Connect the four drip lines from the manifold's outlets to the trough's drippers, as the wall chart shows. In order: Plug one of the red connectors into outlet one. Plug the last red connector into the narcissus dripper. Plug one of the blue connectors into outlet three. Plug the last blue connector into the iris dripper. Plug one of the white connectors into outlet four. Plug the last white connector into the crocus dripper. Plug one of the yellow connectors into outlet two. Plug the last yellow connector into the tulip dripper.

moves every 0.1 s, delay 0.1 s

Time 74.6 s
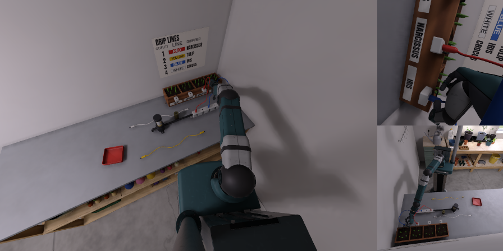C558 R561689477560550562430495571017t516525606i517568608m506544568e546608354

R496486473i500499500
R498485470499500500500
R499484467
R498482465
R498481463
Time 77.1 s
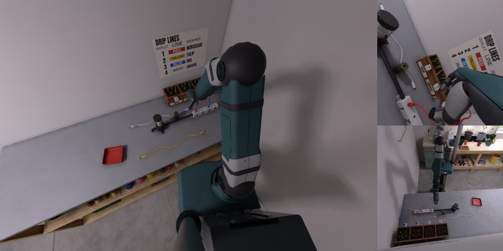C558 R508664403525594523439497580014t517526606i517567608m506544574e528544318

R485547528
R485548528500500501500
R486548528499501501500
R487544525499501501500
R489537521
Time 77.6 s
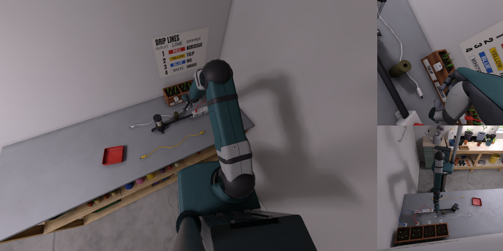C558 R499690417523596517441500581014t517526606i517567608m506544574e521567338

R492526515501500501500
R495516510
R498507505
R500502501500500500500
hold
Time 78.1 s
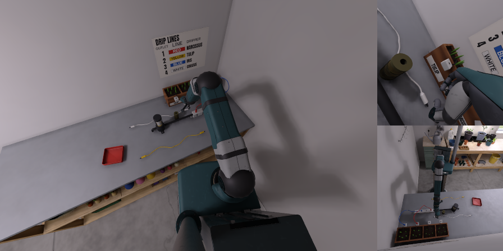C558 R495702425522596516441499581014t517526606i517567608m506544574e518580344

hold
R499509502t500499500i500501500
R498519504
R498525505
R499527505
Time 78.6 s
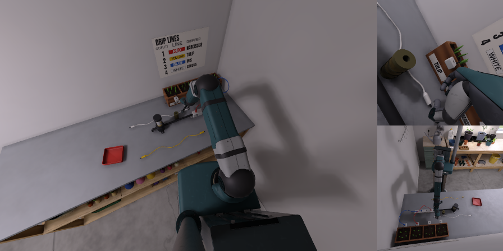C558 R495708426522596516441500581015t517526606i517568608m506544574e518584346

R500525504
R500522503
R500517502
R501512501
R501508500
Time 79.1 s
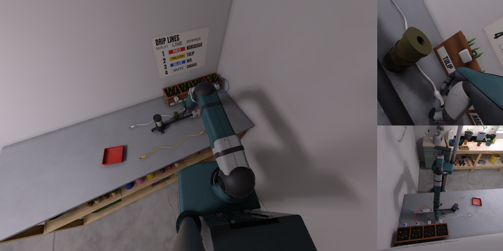C558 R495720427522596516441500581016t517526606i517568608m506544574e517595349

R501504500
R500503500
hold
hold
R501502499500500500500t500505500i500496501
hold
